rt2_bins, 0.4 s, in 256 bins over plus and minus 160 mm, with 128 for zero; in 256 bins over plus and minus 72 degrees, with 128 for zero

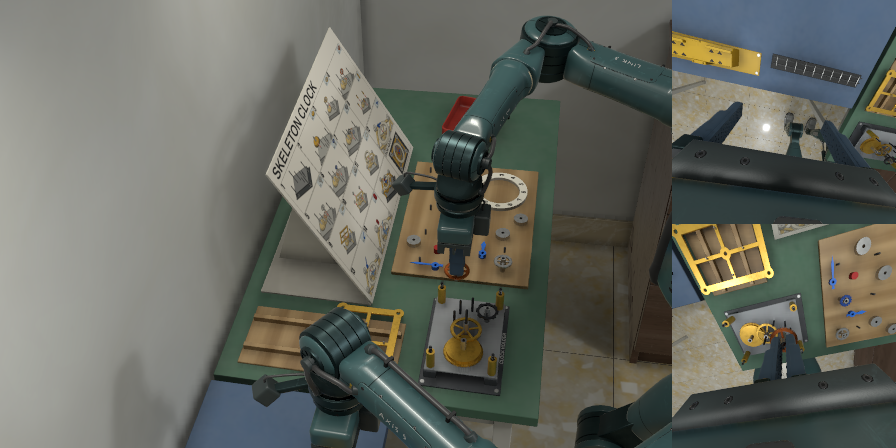R 429 -70 138, -1 -1 -100, 1 -100 1, 8. L 515 307 172, 0 0 -100, 0 -100 0, 110. Base. Camera 323 913 1139, 21 -70 -68, -97 -22 -7

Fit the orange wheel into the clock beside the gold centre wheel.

0 127 141 96 128 128 128 255 128 128 128 128 128 128 0 128 128 128
